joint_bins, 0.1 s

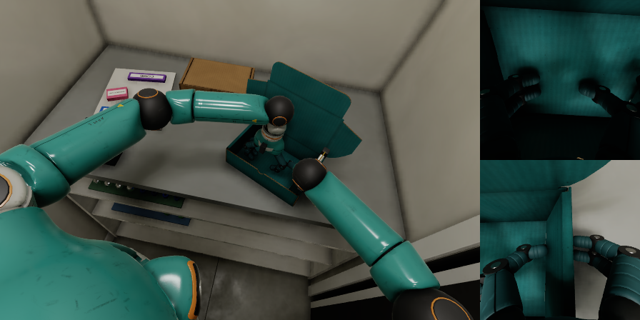R joints 92 41 -84 90 -127 63 -15, 612 -53 22, 57 8 -82, 12 -99 -1, 32, tips 0 -26 128, 12 24 129, -12 24 129. L joints 85 31 -62 67 -105 93 -34, 559 83 8, 0 3 -100, 9 -100 -2, 55, tips 0 36 133, 12 -36 136, -12 -36 136. Torso joints 471. Base. Camera 156 -113 667, 45 32 -83, 66 -75 7

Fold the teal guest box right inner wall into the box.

128 128 128 129 127 130 130 50 128 129 128 128 127 128 128 127 128 128 128 128 128 128 128 128 125 128 128 128 128 128 128 128 128 128 128 128 128 128
